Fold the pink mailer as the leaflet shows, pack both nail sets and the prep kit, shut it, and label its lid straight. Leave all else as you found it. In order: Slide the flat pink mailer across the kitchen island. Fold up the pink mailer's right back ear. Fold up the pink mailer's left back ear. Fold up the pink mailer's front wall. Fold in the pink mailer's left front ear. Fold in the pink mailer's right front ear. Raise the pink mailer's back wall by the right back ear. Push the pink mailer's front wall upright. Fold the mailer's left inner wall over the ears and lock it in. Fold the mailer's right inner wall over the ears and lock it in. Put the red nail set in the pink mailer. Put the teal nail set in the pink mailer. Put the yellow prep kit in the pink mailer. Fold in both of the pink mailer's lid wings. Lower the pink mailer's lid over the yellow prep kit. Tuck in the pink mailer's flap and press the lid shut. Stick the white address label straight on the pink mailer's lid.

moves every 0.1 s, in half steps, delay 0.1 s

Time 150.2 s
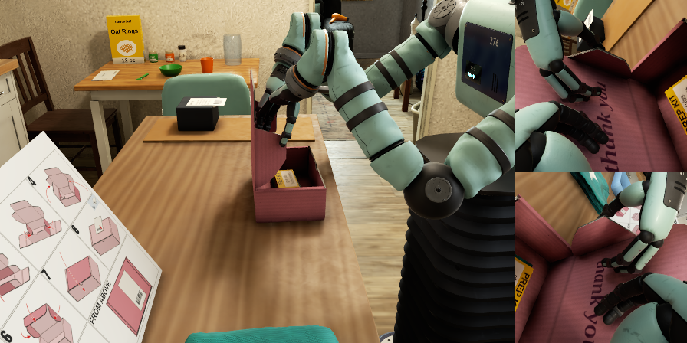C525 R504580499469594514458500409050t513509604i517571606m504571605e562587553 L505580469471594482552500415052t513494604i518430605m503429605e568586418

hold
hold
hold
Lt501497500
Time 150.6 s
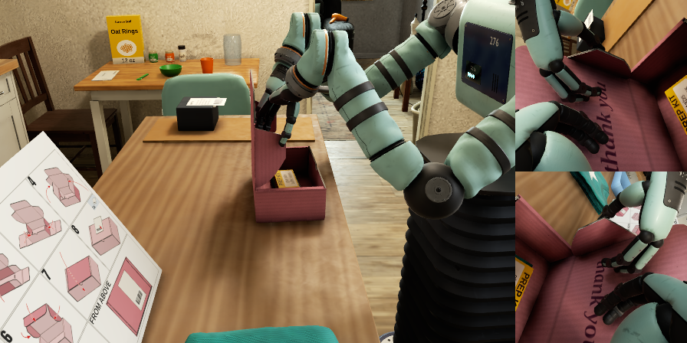C525 R504580499469594514458500409049t513509604i517571606m504571605e562587553 L505580469471594482552500415050t513492604i518430605m503429605e568586418

R502496508t501502500 L502496493500504500500
R503498524500496500500 L502498479500512500500
R503498535500488500500 L500498468500522500500
R503496535500482500500 L499494471500528500500
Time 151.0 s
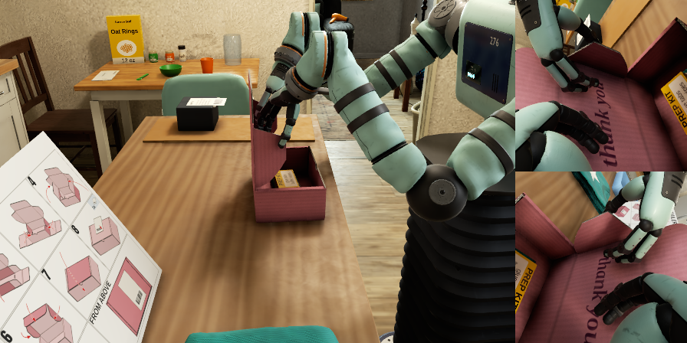C525 R504580502469594514460500408049t513509604i517571606m504571605e562587555 L505580466470594484546500411049t513491604i518430605m503429605e569586416

R501492529500478500500t500501500 L498492475500530500500t500499500
R501488523500472500500 L500488481500534500500
R502486518500470500500t500499500 L503486484500536500500t499500500
R502484518500470500500 L503484484500534500500t499501500e492484494
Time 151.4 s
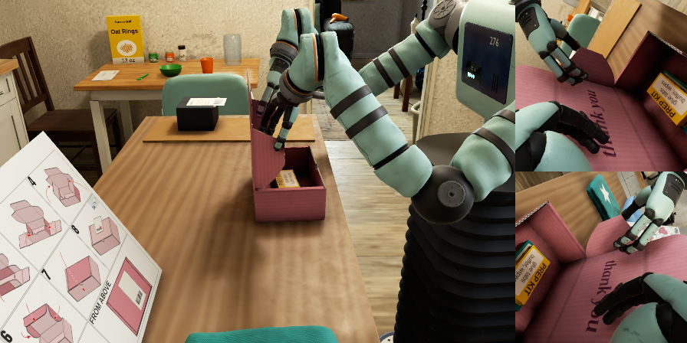C525 R503579508467594507478500402048t513510604i517571606m504571605e562586561 L505579461467594492523500403048t514490604i518430605m503429605e569584411

R504482518499478496500 L504482486501526496500t499502500
R507478517497492490500t499499500 L507480489503508491500
R509476516495508485500 L510478491504492486500
R511474513494520481500e488478514 L512474490505480482500
